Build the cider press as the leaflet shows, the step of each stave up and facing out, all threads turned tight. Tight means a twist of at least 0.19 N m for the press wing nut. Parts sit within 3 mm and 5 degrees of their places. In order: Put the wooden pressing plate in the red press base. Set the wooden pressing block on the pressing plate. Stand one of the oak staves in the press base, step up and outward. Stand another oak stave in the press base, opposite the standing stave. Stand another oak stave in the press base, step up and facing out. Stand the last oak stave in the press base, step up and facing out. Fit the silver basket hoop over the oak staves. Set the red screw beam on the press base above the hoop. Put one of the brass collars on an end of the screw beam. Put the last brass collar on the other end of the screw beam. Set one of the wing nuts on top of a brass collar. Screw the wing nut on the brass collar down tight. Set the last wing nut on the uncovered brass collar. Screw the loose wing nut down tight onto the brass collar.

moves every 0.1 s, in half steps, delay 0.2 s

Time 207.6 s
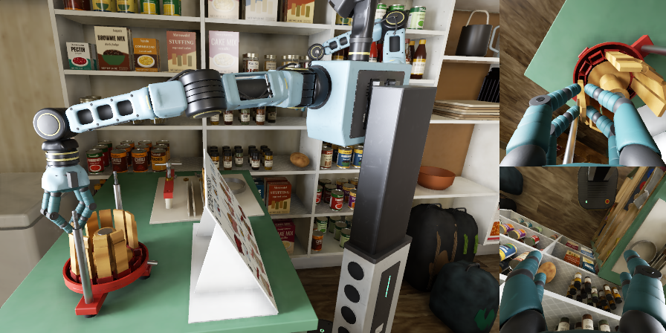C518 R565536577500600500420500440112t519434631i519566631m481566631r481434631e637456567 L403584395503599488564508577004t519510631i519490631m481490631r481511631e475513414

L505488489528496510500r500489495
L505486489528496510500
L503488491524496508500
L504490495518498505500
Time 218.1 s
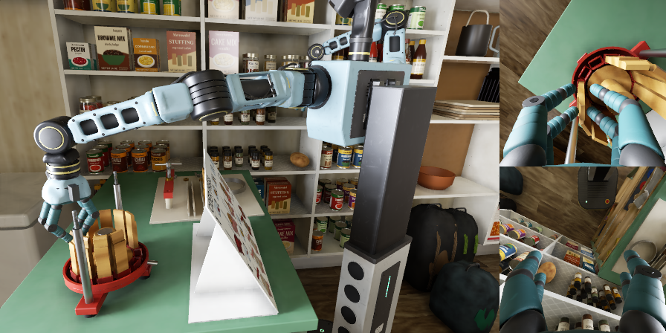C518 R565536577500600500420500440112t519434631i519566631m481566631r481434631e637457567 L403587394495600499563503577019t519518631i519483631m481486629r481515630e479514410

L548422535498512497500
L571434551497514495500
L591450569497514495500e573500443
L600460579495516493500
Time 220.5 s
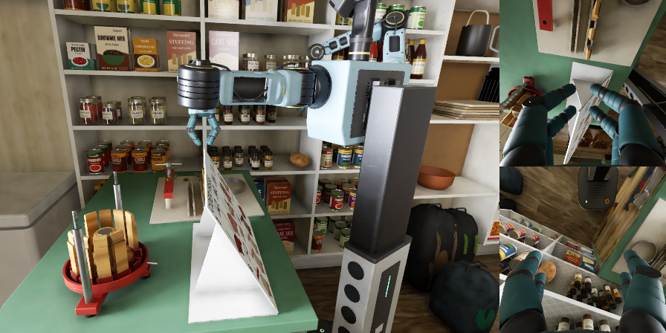C518 R565536577500600500420500440112t519434631i519566631m481566631r481434631e637456567 L463558486505598482594501535019t519518631i519483631m481483631r481518631e472509419

L507630503495516496500
L504622499496516498500
L504596499497512499500
L504566499499508498500
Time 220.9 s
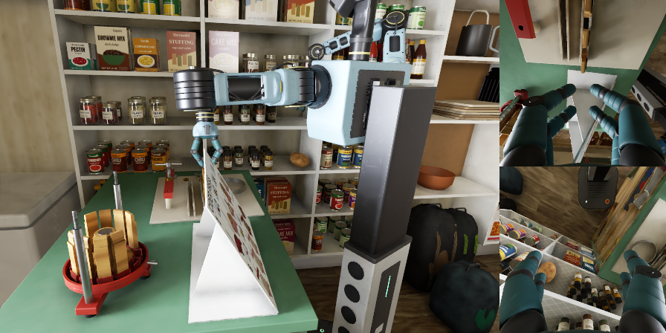C518 R565536577500600500420500440112t519434631i519566631m481566631r481434631e637456567 L465577488506597477596500527019t519518631i519483631m481483631r481518631e469512425

L506536498
hold
L503504498
hold
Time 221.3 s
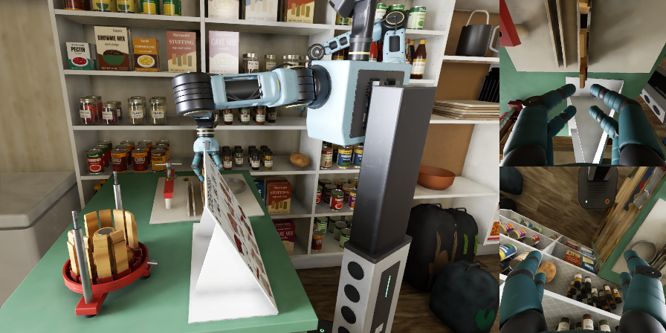C518 R565536577500600500420500440112t519434631i519566631m481566631r481434631e637456567 L465588489506597476597500523019t519518631i519483631m481483631r481518631e468515428

hold
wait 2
L502510499
L502522499501502502500
L502532499
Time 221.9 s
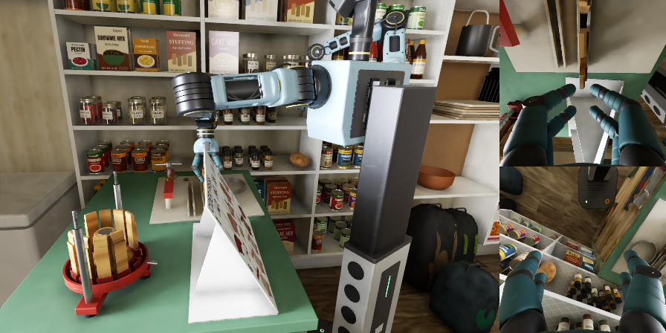C518 R565536577500600500420500440112t519434631i519566631m481566631r481434631e637456567 L465589488506597476597500522019t519518631i519483631m481483631r481518631e468515428

L501534497t500495500i500506500m500505500r500495500
L503526498
L503516498t500494500i500506500m500506500r500495500
Lt500498499i500502499m500502499r500498499
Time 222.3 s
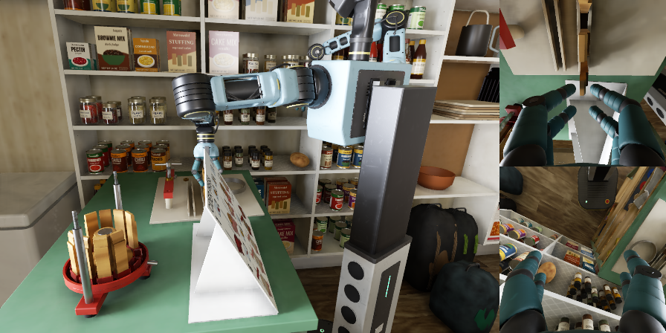C518 R565536577500600500420500440112t519434631i519566631m481566631r481434631e637456567 L465593488505597476598500522017t519517631i519484631m481483631r481517631e467516429

Lt500492497i500512495m500512495r500488495
Lt500486493i500522489m500521489r500478489
Lt500480489i500529482m500528483r500472483
Lt500481490i500528483m500523486r500477486
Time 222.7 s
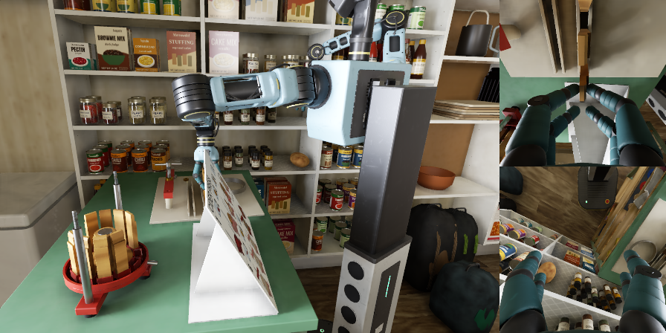C518 R565536577500600500420500440112t519434631i519566631m481566631r481434631e637456567 L465596488505597476598500522006t519511630i519489631m481490630r481510630e467516429

Lt500482491
L503488501i500527484r500478487
L503472501m500522487
L503442501
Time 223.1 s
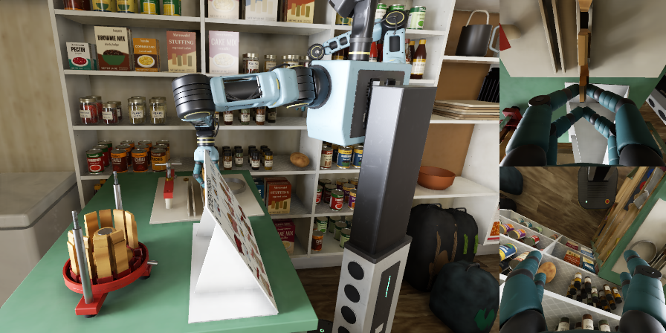C518 R565536577500600500420500440112t519434631i519566631m481566631r481434631e637456567 L465596488505597476598500522003t519510630i519491630m481495628r481505628e467516429

L502408499
L495384493500498500500t500484492i500526485m500521487r500480488
L482376488500496500500m500520488
L458388473499494498500i500525485
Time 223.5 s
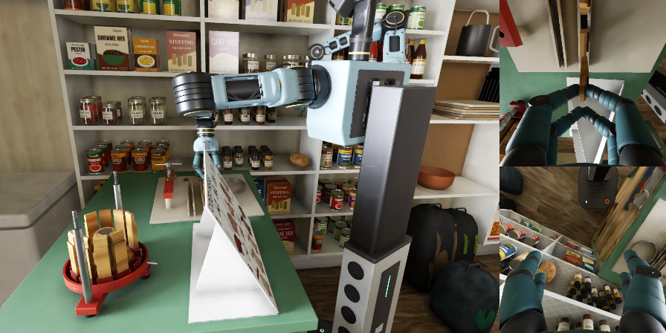C518 R565536577500600500420500440112t519434631i519566631m481566631r481434631e637456567 L465585488505597477598500522003t519510630i519491630m481495628r481505628e468514427

L430412458t500484493i500525486r500481489
L406438443499494498500m500519488
L392460431
L394472415498494501500t500485493i500524487m500518489r500482489
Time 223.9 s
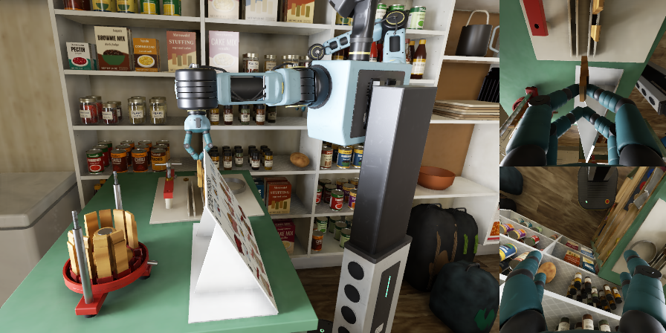C518 R565536577500600500420500440112t519434631i519566631m481566631r481434631e637456567 L457568484506597477597500524003t519510630i519491630m481495628r481505628e470511422

L404476398t500486493i500523487m500517490r500483490
Re498500501 L426478381498496501500t500487494i500522488m500516491r500484491e535500452
L452478368498496501500i500521489e546504440
L473478361498494501500m500515492r500485492
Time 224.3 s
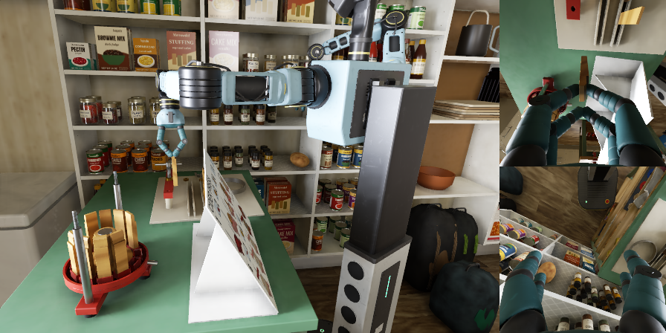C518 R565536577500600500420500440112t519434631i519566631m481566631r481434631e637456567 L439563470507597477596499527003t519510630i519491630m481495629r481505628e474510417

L489478355498494501500t500488494i500520489
L496478355498494501500i500520490r500486492
Re498500501 L500478355t500488495m500514492e570478443
L500478355498496501500e570458450
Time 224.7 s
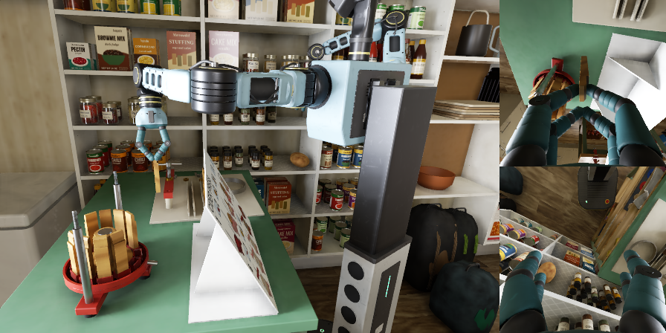C518 R565536576500600500420500440112t519434631i519566631m481566631r481434631e637456567 L434559447508597478595499530003t519510630i519490630m481495629r481506629e482510406

L500476355498494501500e562454460
L500476362
L499480375498496501500
L500492401498496501500
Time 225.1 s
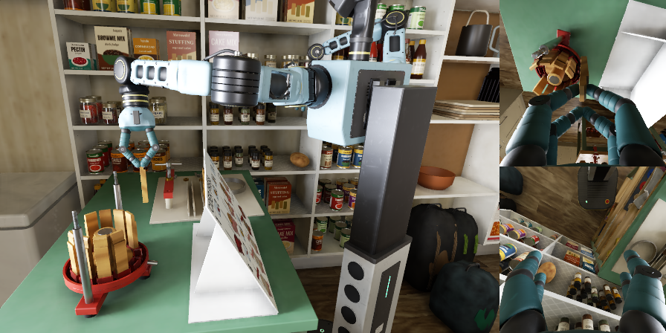C518 R565536577500600500420500440112t519434631i519566631m481566631r481434631e637456567 L433556422508597478594500533003t519510630i519490630m481495629r481506629e494505397

L502506436
L504514466t500489495i500519491m500513493r500487493
hold
hold
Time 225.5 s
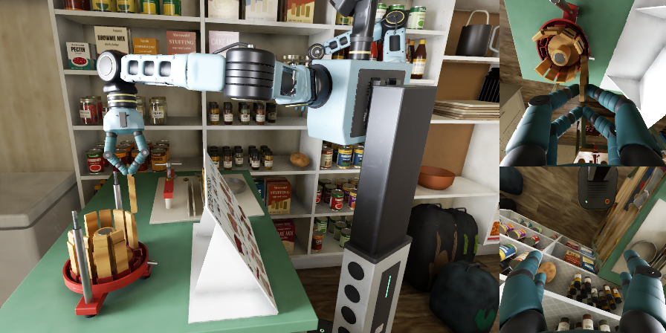C518 R565536576500600500420500440112t519434631i519566631m481566631r481434631e637456567 L433555407509597478594500535003t519510630i519490630m481495629r481506629e500502394

hold
hold
L503512498
L503530498i500518491r500488494
L503562498
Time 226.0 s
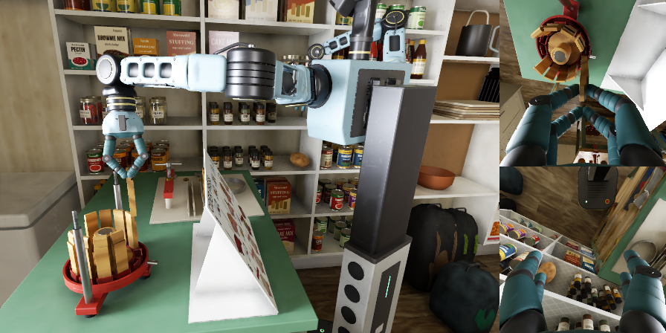C518 R565536577500600500420500440112t519434631i519566631m481566631r481434631e637456567 L433556406508597477594500535003t519510630i519490631m481495629r481506629e501502394

L503586501e494516502
L503600501
L503600501m500512494
L503582501
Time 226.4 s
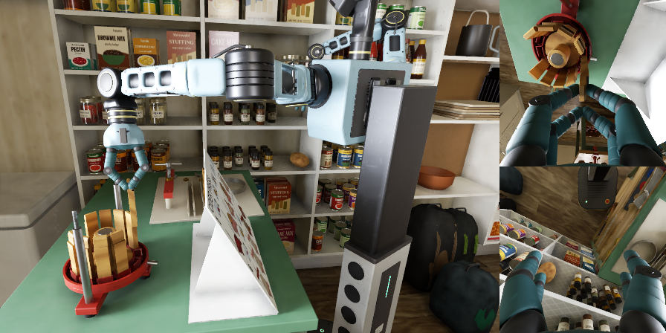C518 R565536577500600500420500440112t519434631i519566631m481566631r481434631e637456567 L433565405509597477594500535003t519510630i519490631m481495629r481506629e500503394

L504560499
L504544499
L504536499
L504532499
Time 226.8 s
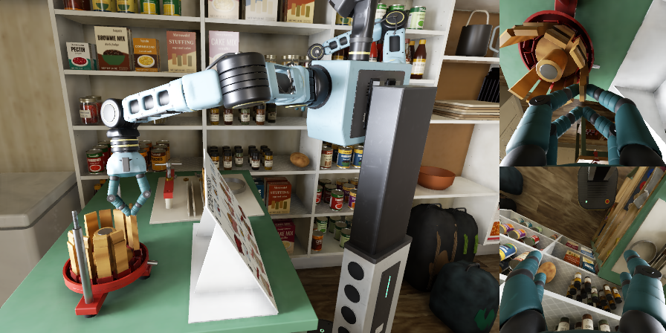C518 R565536577500600500420500440112t519434631i519566631m481566631r481434631e637456567 L433580406509597477594500535003t519510630i519490631m481495629r481506629e498505395

L503528498
L502518499
hold
hold
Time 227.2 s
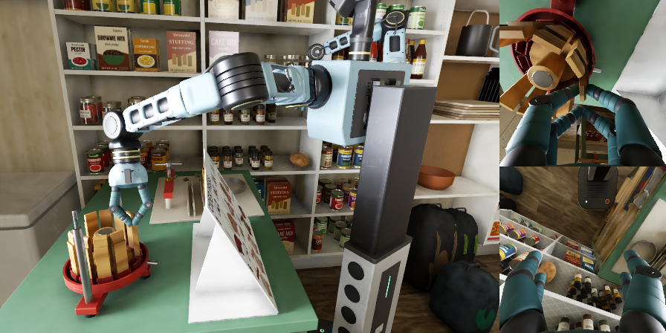C518 R565536577500600500420500440112t519434631i519566631m481566631r481434631e637456567 L433586405508597477594500535003t519510630i519490631m481495629r481506629e496506396

Lt500490496i500517492r500489494
L504498499
hold
Lt500495498i500509496m500506497r500494497
Lt500499500i500499500m500499500r500499500
Lt500502500i500498500m500498500r500502500
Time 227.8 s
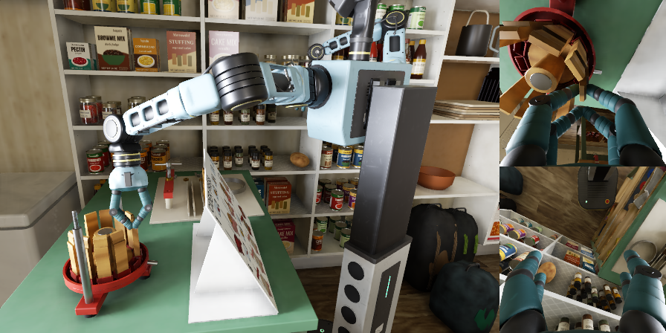C518 R565536577500600500420500440112t519434631i519566631m481566631r481434631e637456567 L433588405508597477594500535003t519510630i519490631m481495629r481506629e496506396

Lt500504500i500496500m500496500r500504500
Lt500506500i500495500m500493501r500507501
Lt500505500i500495500m500492501r500507501
Lm500493501r500506501
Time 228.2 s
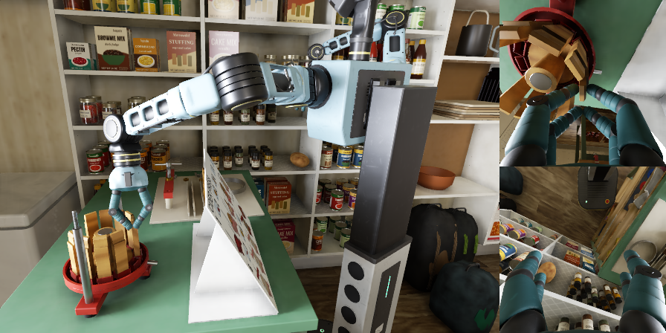C518 R565536577500600500420500440112t519434631i519566631m481566631r481434631e637456567 L433588405508597477594500535010t519513631i519487631m481491629r481509629e496506396

Lm500496501r500505501
L503490501m500497501e505508497
L503474501r500502501
L503458505500494500500
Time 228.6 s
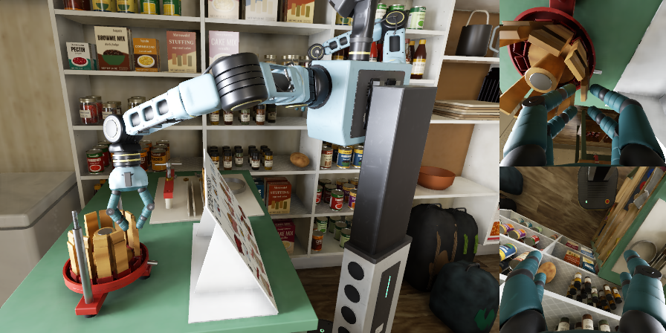C518 R565536577500600500420500440112t519434631i519566631m481566631r481434631e637456567 L433588405508597477594500535018t519517631i519483631m481484630r481516630e496506396

L506448513498484501500
L509454535497466499500
L512474564495450496500
L516492591494436495500
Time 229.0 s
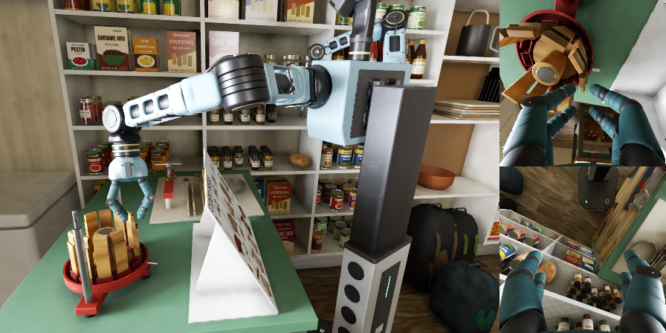C518 R565536577500600500420500440112t519434631i519566631m481566631r481434631e637456567 L433581407509597477592501540018t519517631i519483631m481483631r481517631e497506395

L518502609493426493500
L519506617493422493500
L522506621494420492500e447522539
L523506620494418492500
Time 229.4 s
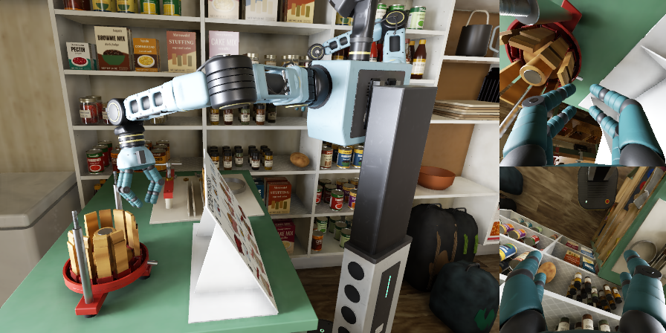C518 R565536577500600500420500440112t519434631i519566631m481566631r481434631e637456567 L435579422520596479571500570018t519517631i519483631m481483631r481517631e492506399

L523504620496418491500
L523506620498418489500
L523506620499418491500
L522506618500418490500
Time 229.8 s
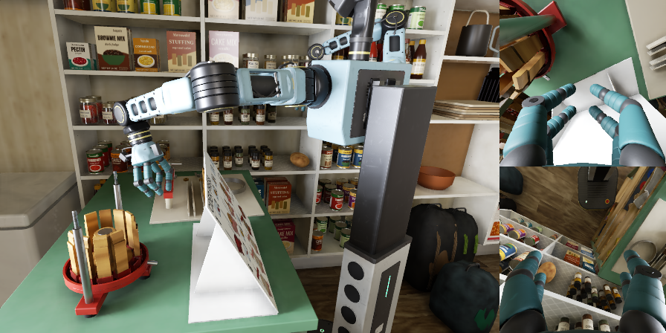C518 R565536577500600500420500440112t519434631i519566631m481566631r481434631e637456567 L439581442532594489531501595018t519517631i519483631m481483631r481517631e483509405

L524506617502418492500
L524506617503418491500
L525506618503418491500
L525506618506418491500
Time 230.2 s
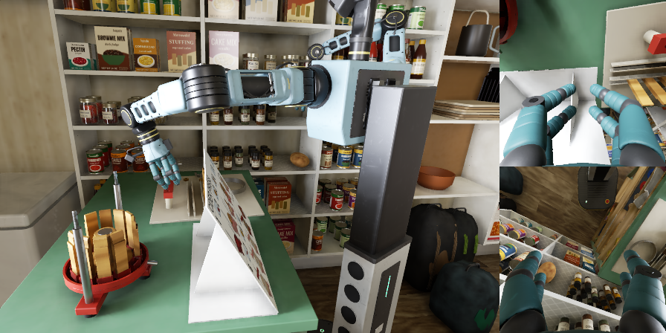C518 R565536577500600500420500440112t519434631i519566631m481566631r481434631e637456567 L442582463539592505485501599018t519517631i519483631m481483631r481517631e478510411

L525506618507418493500
L525506618507416493500
L525506618508416494500
L525506618508416494500
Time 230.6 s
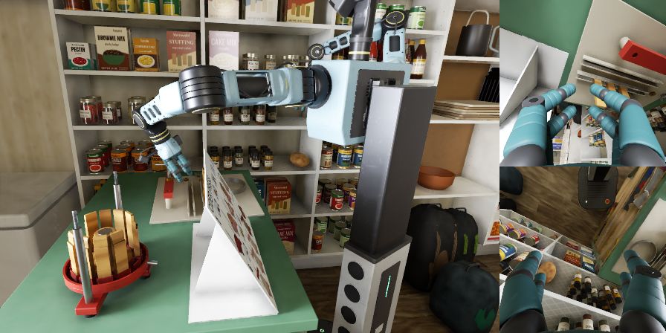C518 R565536577500600500420500440112t519434631i519566631m481566631r481434631e637456567 L446584483536590525442501581019t519517631i519483631m481483631r481517631e475511414

L525506618509418496500
L525506618511418498500
L526506620512418499500
L528506619512418499500
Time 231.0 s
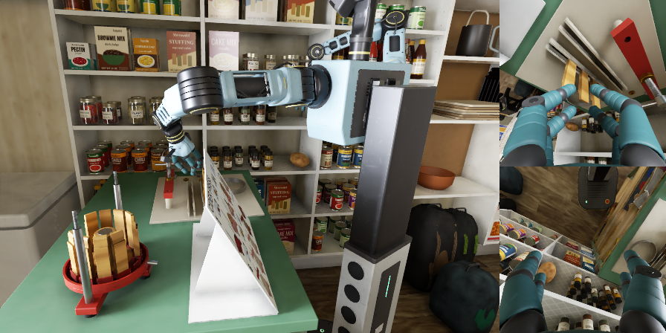C518 R565536577500600500420500440112t519434631i519566631m481566631r481434631e637456567 L449585504523588542411501546019t519517631i519483631m481483631r481517631e474512417

L528506619513418501500
L525502608513428501500
L522500589511442502500
L516498559508462502500e482508544
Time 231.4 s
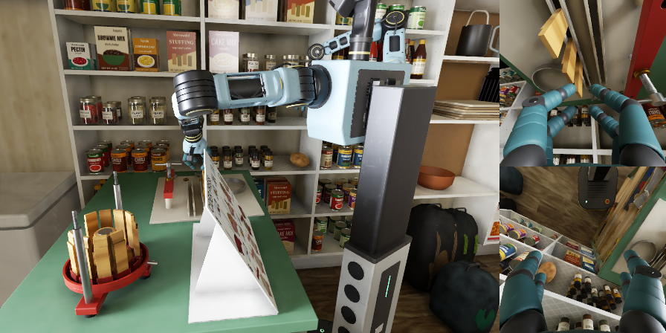C518 R565536577500600500420500440112t519434631i519566631m481566631r481434631e637456567 L453587523500586552400500500019t519517631i519483631m481483631r481517631e470514423

L509498530507478503500e489500527
L505498511
hold
hold
